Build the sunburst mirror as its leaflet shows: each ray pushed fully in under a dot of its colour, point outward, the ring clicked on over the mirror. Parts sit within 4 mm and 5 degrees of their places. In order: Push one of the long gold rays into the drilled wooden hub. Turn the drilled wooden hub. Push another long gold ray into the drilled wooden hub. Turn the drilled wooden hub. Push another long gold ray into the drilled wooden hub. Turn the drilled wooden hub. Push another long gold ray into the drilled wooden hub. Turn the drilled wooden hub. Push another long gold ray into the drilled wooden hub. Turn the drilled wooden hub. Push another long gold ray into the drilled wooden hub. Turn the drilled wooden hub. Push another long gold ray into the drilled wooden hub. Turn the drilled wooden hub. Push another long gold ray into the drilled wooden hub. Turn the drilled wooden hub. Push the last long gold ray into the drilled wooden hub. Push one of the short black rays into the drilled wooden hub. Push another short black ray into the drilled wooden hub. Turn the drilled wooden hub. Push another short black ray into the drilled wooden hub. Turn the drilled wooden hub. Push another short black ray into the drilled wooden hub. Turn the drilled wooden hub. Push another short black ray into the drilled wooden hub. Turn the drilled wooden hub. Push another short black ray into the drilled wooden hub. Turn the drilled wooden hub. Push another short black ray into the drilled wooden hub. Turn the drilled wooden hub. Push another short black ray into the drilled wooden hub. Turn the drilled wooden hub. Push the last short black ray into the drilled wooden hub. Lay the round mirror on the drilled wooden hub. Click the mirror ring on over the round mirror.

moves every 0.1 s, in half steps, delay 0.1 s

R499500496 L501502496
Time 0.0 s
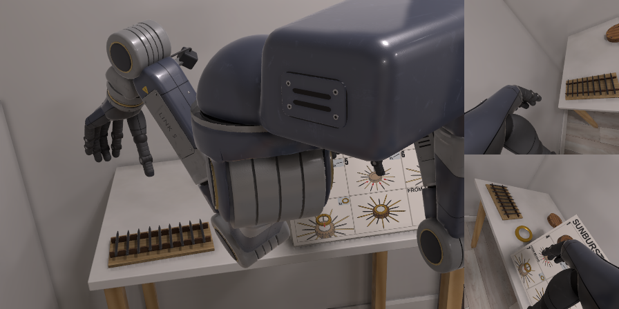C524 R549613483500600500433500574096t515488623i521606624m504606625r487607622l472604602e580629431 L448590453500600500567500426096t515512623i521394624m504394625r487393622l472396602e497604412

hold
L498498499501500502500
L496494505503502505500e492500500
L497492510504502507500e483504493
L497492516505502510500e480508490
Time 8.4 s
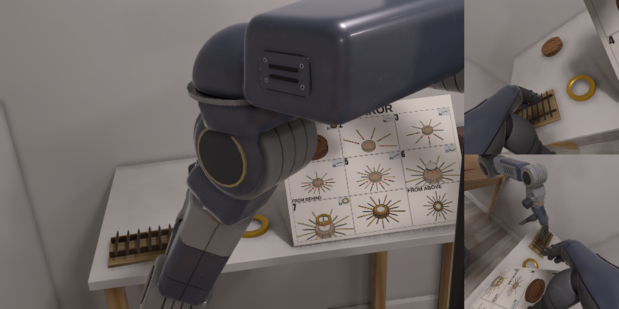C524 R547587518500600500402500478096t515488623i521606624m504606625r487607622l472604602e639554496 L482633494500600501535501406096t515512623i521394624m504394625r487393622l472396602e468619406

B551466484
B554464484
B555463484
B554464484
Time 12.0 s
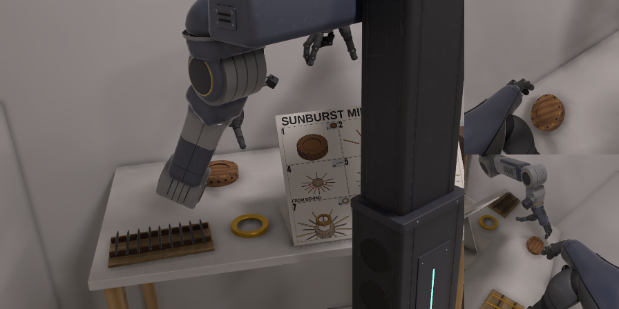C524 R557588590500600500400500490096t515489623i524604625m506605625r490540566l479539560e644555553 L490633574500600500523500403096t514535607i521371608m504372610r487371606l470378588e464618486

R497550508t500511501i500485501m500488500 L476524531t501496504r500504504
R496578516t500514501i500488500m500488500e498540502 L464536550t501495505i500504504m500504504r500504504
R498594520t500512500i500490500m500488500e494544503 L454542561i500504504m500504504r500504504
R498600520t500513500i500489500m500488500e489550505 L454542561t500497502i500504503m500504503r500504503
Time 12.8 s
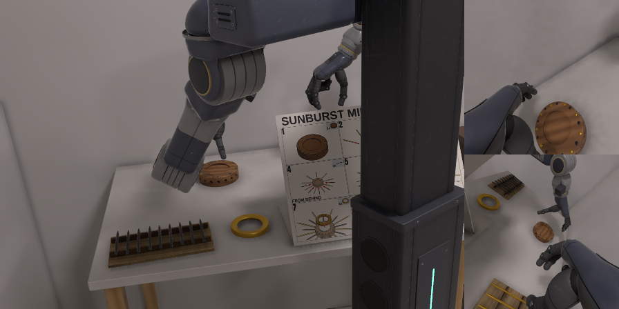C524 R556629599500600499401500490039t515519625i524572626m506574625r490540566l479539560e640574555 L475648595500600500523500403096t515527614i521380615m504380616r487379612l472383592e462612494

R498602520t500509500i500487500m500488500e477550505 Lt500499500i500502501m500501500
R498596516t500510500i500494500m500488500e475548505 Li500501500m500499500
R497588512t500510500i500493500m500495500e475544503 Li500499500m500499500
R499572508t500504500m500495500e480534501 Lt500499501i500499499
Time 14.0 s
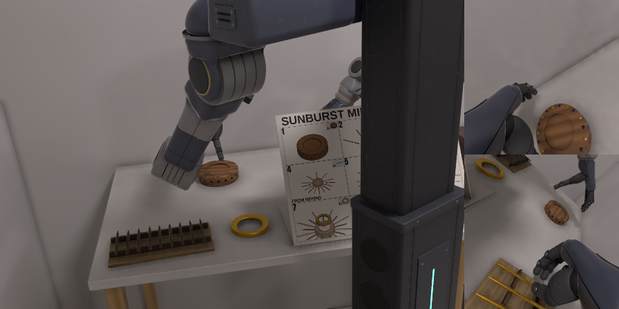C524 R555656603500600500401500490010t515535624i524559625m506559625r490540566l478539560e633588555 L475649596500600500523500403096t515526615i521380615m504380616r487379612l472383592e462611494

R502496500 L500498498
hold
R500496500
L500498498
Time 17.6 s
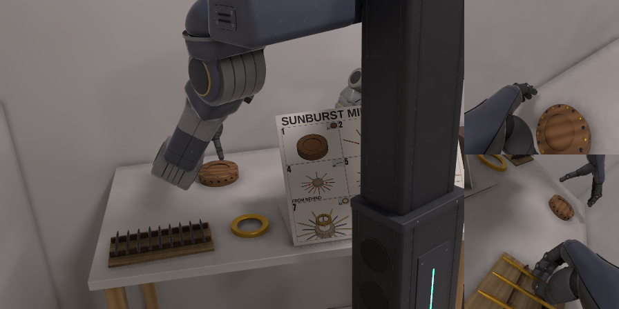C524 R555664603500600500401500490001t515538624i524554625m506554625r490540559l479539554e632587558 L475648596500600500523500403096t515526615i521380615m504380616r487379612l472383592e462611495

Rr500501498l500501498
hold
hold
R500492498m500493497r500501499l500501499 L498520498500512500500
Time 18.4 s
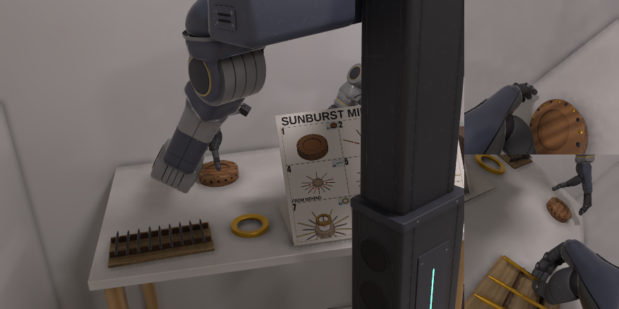C524 R553659604500600500400500490001t515538624i524554625m506554625r490542556l478541551e632585559 L474659596500600499506499400096t515526615i521380615m504380616r487379612l472383592e461612493

R460476499501516494500 L498534498502510500500
R456486500501520494500e484474530 L500520496
R454492500501522494500 L500508496t500498502i500506504m500504503r500504503l500503503
R454494500501524494500 Lt500489507i500514509m500511508r500512508l500511509
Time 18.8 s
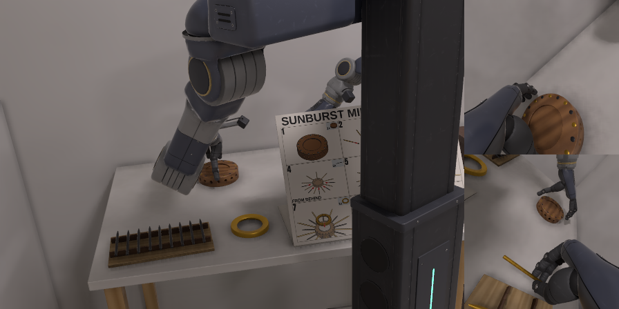C524 R543655604505600500400505506001t515538624i524554625m506554625r490542556l478542551e629579565 L474664596500600500501500400096t515525616i521382617m504382618r487380614l472384593e462613492

R456496500501522494500 L500500498500498498500t500489507m500511508r500512508
R454500500499522494500 L500498498500496498500t500490505i500515506m500512506r500513506l500511508
R454500500499522494500 L499500496500496500500i500506503m500504501r500509503l500507504
R454500500499522494500 L495502489500500500500t501485505i500507503m500500499
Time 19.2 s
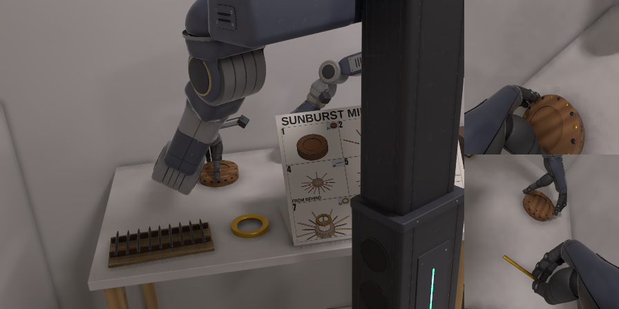C524 R535656605509600498403510521001t515538624i524554625m506554625r490542556l478542551e622575573 L474664596500600501503501400096t515521619i521391623m504392625r488394621l472396603e462613492

R454500500499524494500e453482534 L492502485498506500500t501477507i500508503m500499499
R453500502499524494500 L486502480498510500500t500474507i499512504m500502500
R453500502499522494500 L483502476500510502500t499476506m500505501r500503501
R454500500499522494500 L481504473500512502500t498478506i499514505
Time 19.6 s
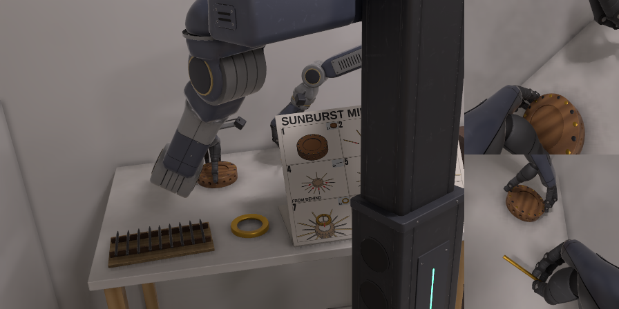C524 R525656606513599494408515537001t515538624i524554625m506554625r490542556l478542551e612573579 L472663593500600500497500400096t517517621i521388622m504389623r487395622l472398603e461614489

R454500500499524496500 L481504471498514500500t497479505i500515505
R453502502499524496500 L483504474498514500500
R455504502497522494500 L485504476500512500500
R455504502497522494500e441500517 L486504480502510500500
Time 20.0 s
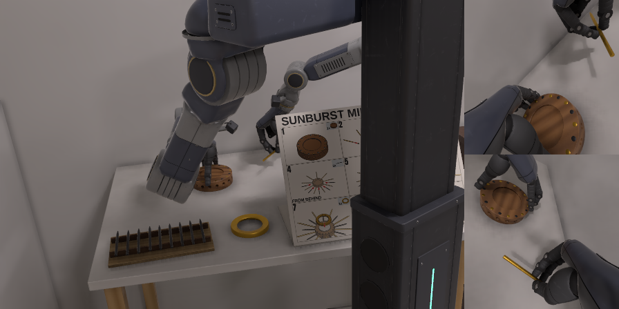C524 R513657607517598489418520554001t515538624i524554625m506554625r490542556l478542551e601574583 L468663588500600500487500401096t516518621i521388622m504389623r487395622l472398603e459615485

R455506502497522496500e440500515 L486504482500508500500e489500489
R455508504497522496500 L492504487e491496495
R455510504497522496500 Lt496479505r501503501
R457512505497522496500
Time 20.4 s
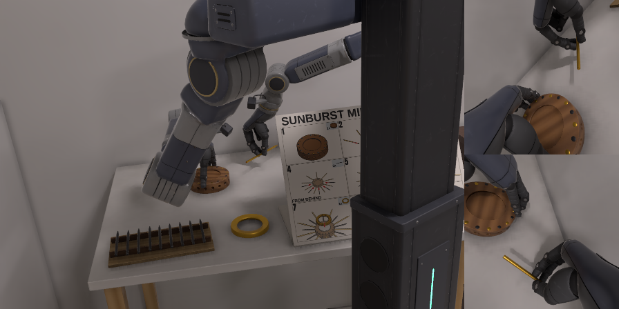C524 R504659608518597483429525566001t515538624i524554625m506554625r490542556l478542551e588575585 L467663587500600500484500401096t515517621i521388622m504389623r487395622l472398603e458615484

R461514507497520496500
R463516509499516496500
R467516508498510498500
R475514505500504500500
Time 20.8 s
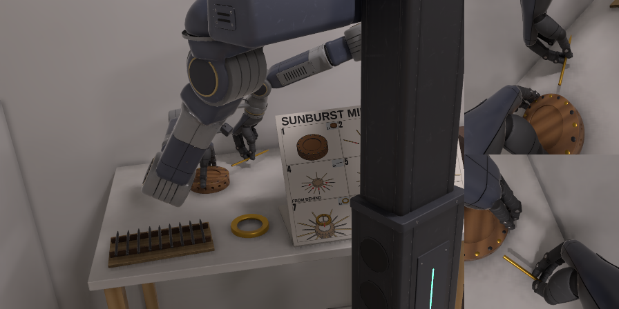C524 R496663610518596479437528572001t515538624i524554625m506554625r490542556l478542551e576578585 L467663587500600500484500401096t515517621i522388622m504389623r488395622l472398603e458615484

R483512504
hold
hold
R500498498
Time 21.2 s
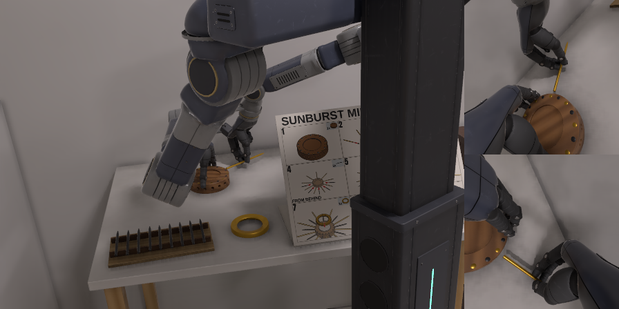C524 R494664610518596479437527572001t515538624i524554625m506554625r490542556l478542551e574579584 L467663587500600500484500401096t515517621i522388622m504389623r488395622l472398603e458615484

hold
R500500498502500500500
R500502500509498507500
R500504500516496514500
R500504496520496517500
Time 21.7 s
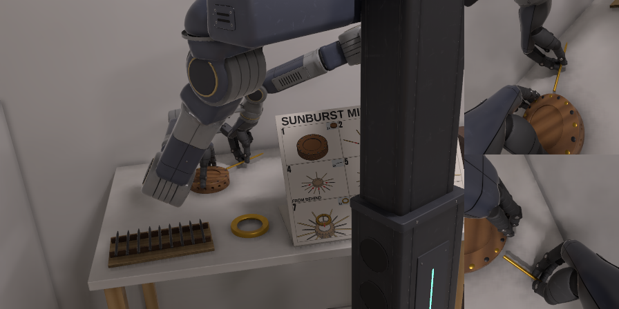C524 R494665611512599488434517573001t515538624i524554625m506554625r490542556l478542551e577579584 L467663587500600500484500401096t515517621i522388622m504389623r488395622l472398603e458615484

R499504492520496517500m499492496r500501500e529508498
R497504492518496514500e523510497 Lt498480505i499515505
R495502491517496512500e517516494
R493500491509496507500
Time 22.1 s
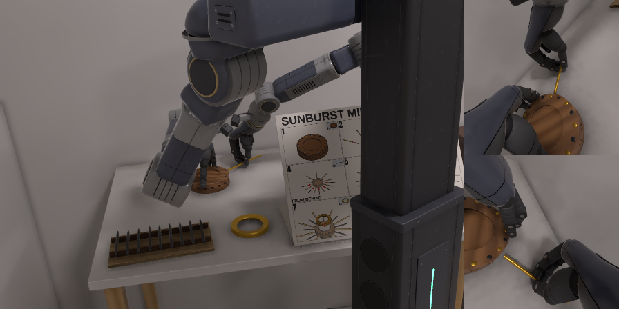C524 R493666610502600500431502572001t515538624i524554625m505554625r490543556l478542551e582582583 L467663587500600500484500401096t515517621i521388622m504389623r488395622l472398603e458615484

R493498491
R491500489
R491500489
R491498491
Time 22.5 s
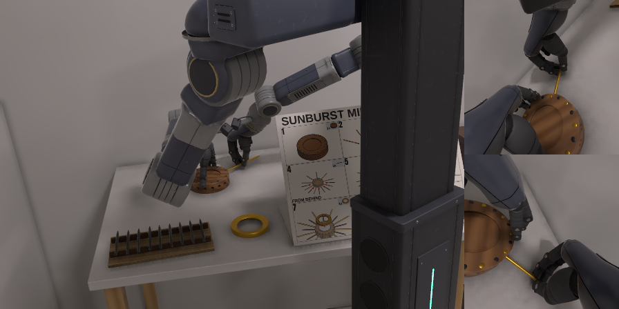C524 R491666609502600501430500572001t515538624i524554625m505554625r490543556l478542550e582583583 L467663587500600500484500401096t515517621i521388622m504389623r488395622l472398603e458615484

R491498491
R491498491
R491498491
R491500489
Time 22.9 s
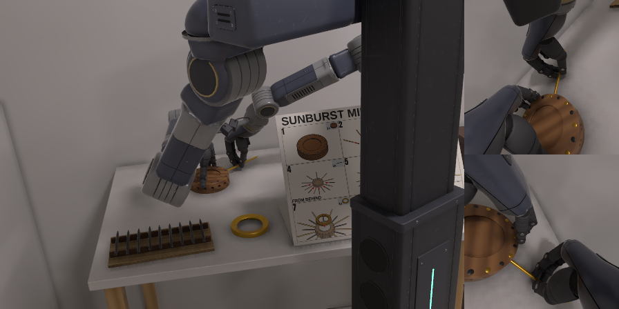C524 R489666607501600501430500572001t515538624i524554625m505554625r490543556l478542550e580584583 L467663587500600500484500401096t515518621i521388622m504389623r488395622l472398603e458615484

R493500489
R493498491
R491498491
R491500491 Lt498481505r501504501
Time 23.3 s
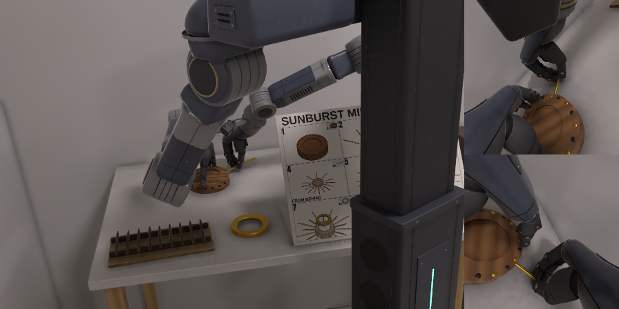C524 R488666605502600501430500572001t515538624i524554625m505554625r490543556l478542550e579584582 L467663587500600500484500401096t515518621i521389622m504389623r488395622l472398603e458615484

R495500493
R499498496
hold
hold
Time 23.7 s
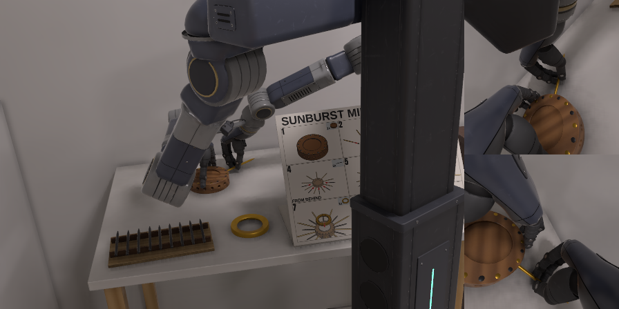C524 R487666605502600501430500572001t515538624i524554625m505554625r490543556l478542550e578584582 L467663587500600500484500401096t515518621i521389622m504389623r488395622l472398603e458615484

Rt501510497i499495498m500493497
Rt500504499i500498499m500497499
Rt500499500i500501500m500501500
Rt500498500i500502500m500502500
Rt500497500i500503500m500503500 Lt499481505i499514505r500504501
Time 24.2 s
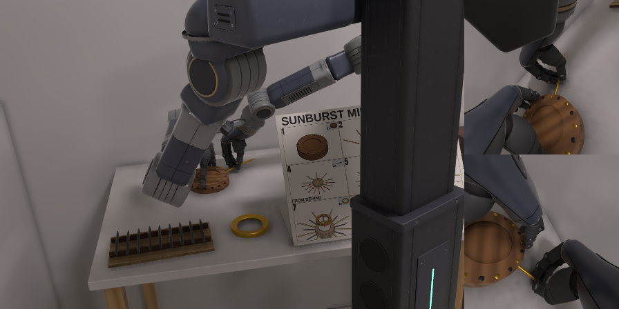C524 R487666605501600501430500572005t515535625i524556625m505555625r490543556l478542550e578584582 L467663587500600500484500401096t515518621i521389622m504389623r488395622l472398603e458615484

Ri500503500m500503500
Ri500503500m500503500
R500498498m500503500r500499502l500499501
Rm501502500r500498506l501498505
R500492498r500499504l501497505
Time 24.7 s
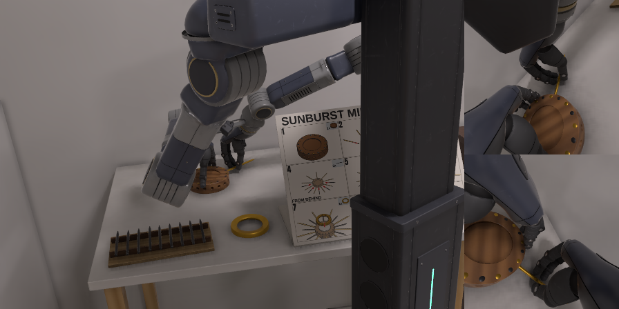C524 R487666605501600501430500572010t515534625i524559625m506559625r490542558l478541552e578584582 L467663587500600500484500401096t515518621i521389622m504389623r488396622l472398603e458615484

R502484500r500499507l501499506
R519472510500496500500r500499505e519474510
R544462522500488502500l500500503e549460514
R569462525500476502500e571452513
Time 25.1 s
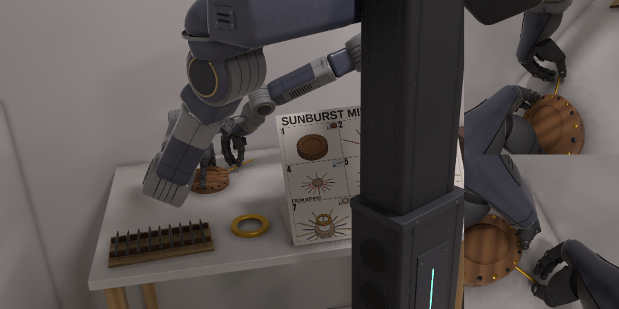C524 R491660607501600501427500569011t515534625i524559625m506559625r490540565l479539558e584579584 L467663587500600500484500401096t515518621i521389622m504389623r488396622l472398603e458615484

R586466519500468500500r500500501l500500501e582442508
R594476508500464500500l501500501e580434502 L499504494500504500500
R597486496498464500500 L497504494500510500500
R590494491498466500500 L497504496498514500500
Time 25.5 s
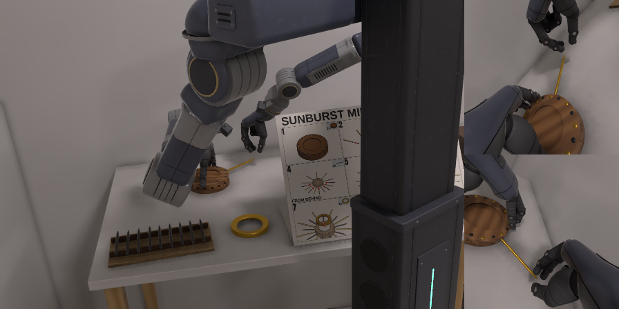C524 R509655610500600501414500551011t515534625i524559625m506559625r490540566l479539559e602566585 L467663587500600501482501402096t515518621i521389622m504390623r487396622l472398603e457615484

R580498492500470500500 L499504496498516502500
R576500491500472500500e570508471 L499504496500518502500
R582498490498470498500e591554449 L500504496500520500500
R588496487498468500500e591564437 L500504496498524500500
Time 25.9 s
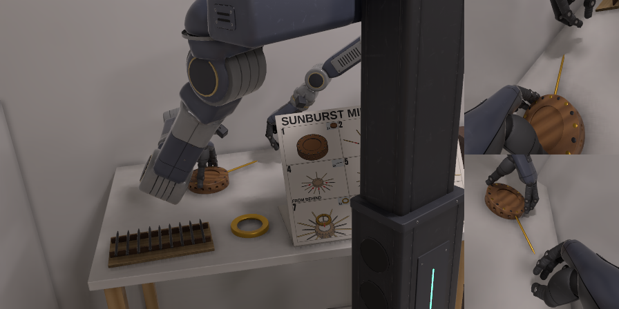C524 R529655608501600501404500528011t515534625i524559625m506559625r490540566l479539559e618565578 L467663587500600501469501405096t515519620i521390622m504390624r487396622l472398603e456613485

R592496487500464500500e577554435 L500504496498528500500
R594498488500462500500e560546439 L500504496500530500500
R592500489500464500500e545530449 L499504496500530500500
R588502489498466500500e533518460 L499504496500530500500
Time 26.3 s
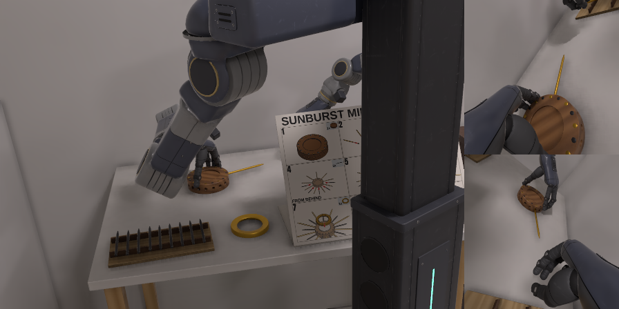C524 R548654606500600501400500505011t515534625i524559625m506559625r490540566l479539559e633574564 L467663587500600501452501412096t515519621i520390622m504390624r487396622l472398603e454610488

R570508491498476498500 L500504496500528500500
R551510494500488498500 L500504496498528500500
R529508496 L499504496498526502500i500512504
L499504496500522502500
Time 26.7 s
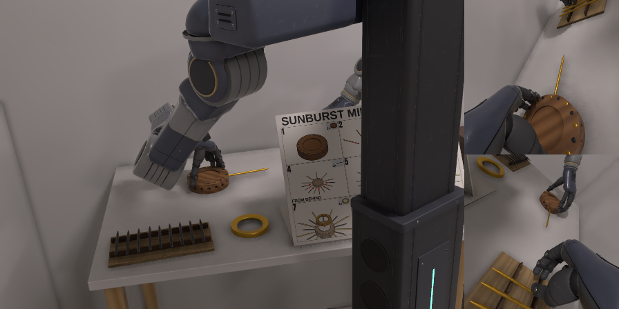C524 R561656605499600501400500490011t515534625i524559625m506559625r490540566l479539559e637577558 L467663587500600500436500423096t515519620i520390622m504390624r487396622l472398603e453607493

L499504494500518500500
L501504494500514500500t498485504i500510503m501503500r501502500
L500502496498510500500t499494502i500504501m500501500r500501500
Lt500501500i500499500m500499500r500499500l500499500
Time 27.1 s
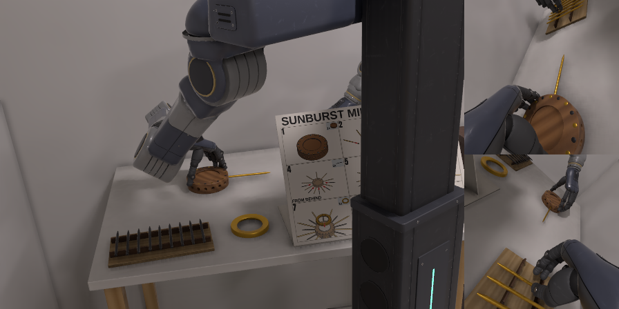C524 R562656605500600500400500490011t515534625i524559625m506559625r490540566l479539559e637576559 L467664587500600500427500431096t515519620i521389622m504390623r487396622l472398603e453605495

L500494496500496500500t500502499i500498499m500498499r500498500l500498499
L500488496500488500500t500503498i500497498m500497498r500497499l500496498
L499488496500474500500t500504497i500496498m500496497r500496498l500496497
L500494496502462500500t500507495i500490493m500490493r500486491l500490493
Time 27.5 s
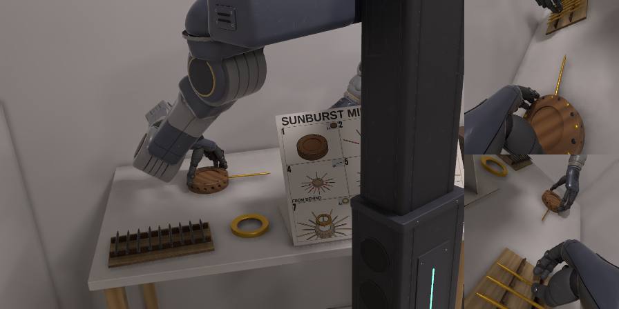C524 R562656605500600500400500490011t515534625i524559625m506559625r490540566l479539559e637576559 L467662587500600500432500427096t516521619i521387621m504387622r487394622l472396603e453607492

L500498496502456500500i500493494m500493495r500487492
L500498498500452500500t497503497i500496496l500492494
L500500498500452500500t500500499r500496497e507516479
L500500498500454500500l500496496
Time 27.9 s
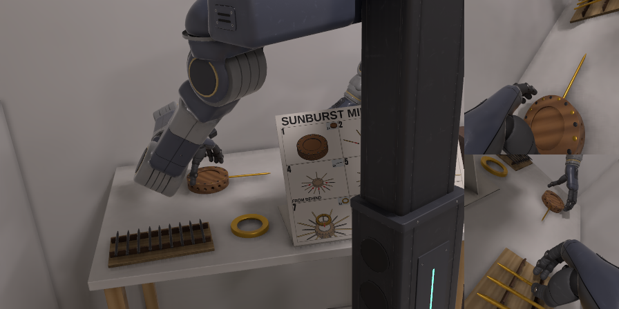C524 R562656605500600500400500490011t515534625i524559625m506559625r490540566l479539559e637576559 L467662587500600500461500408096t514527615i521380615m504380616r487380614l472388597e455612486

L498498498500454500500l500496496
L500498498500452500500
L500498498500452500500
L500500498500454500500
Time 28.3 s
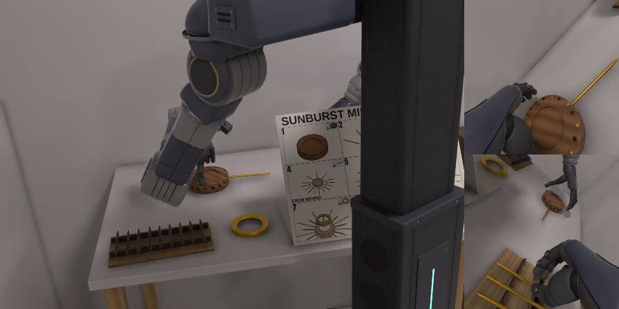C524 R562656605500600500400500490011t515534625i524559625m506559625r490540566l479539559e637576559 L467662587500600500500500400096t515527615i521380615m504380616r487379612l473387596e459616483

L500500498500454500500l499496497
L500498496500452500500
L500498496502452500500
L500500498502454500500
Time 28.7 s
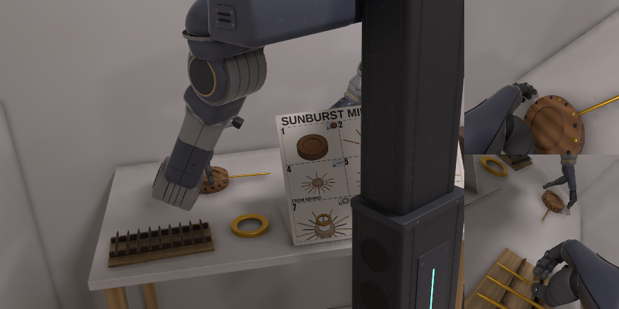C524 R562656605500600500400500490011t515534625i524559625m506559625r490540566l479539559e637576559 L467662587500600500535500406096t515527615i521380615m504380616r487379612l472384593e464618484

L500506498500464500500
L498510498500474500500
L498508498500486500500
L500506498500494500500t500497502i500504503m500503503r500502502l500504503
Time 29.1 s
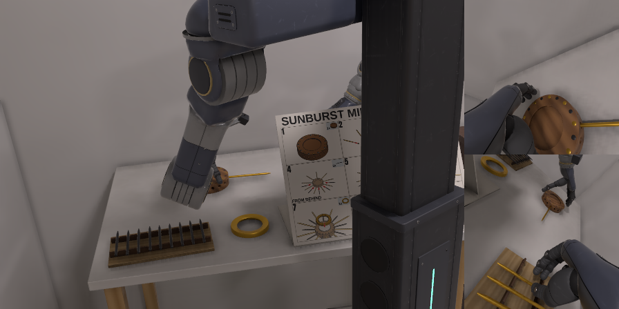C524 R562656605500600500400500490011t515534625i524559625m506559625r490540566l479539559e637576559 L467664587500600500553500415096t515527615i521380615m504380616r487379612l472384593e467619486

Lt500489507i500512508m500511508r500510507l500511509
L500498496500498500500t500488507i500512508m500512508r500511507l500511508
L500498496i500514507m500513506r500512507l500509506
L500500498500498500500t500498501i500504502m500501500r500508504l500503502
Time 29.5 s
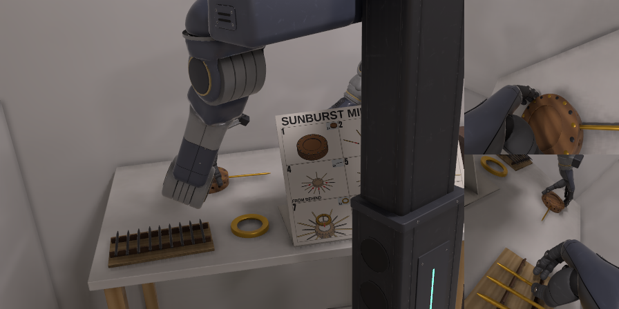C524 R562656605500600500400500490011t515534625i524559625m506559625r490540566l479539559e637576559 L467664587500600500555500417096t515519620i521387621m504389624r487389619l472395602e467618486

Lt500498499i500506502m500501499
Lt500491502i500508502m500502499
L500500496t501487503i500510503m500504500
Li500511504m500507502r500501500l500501500
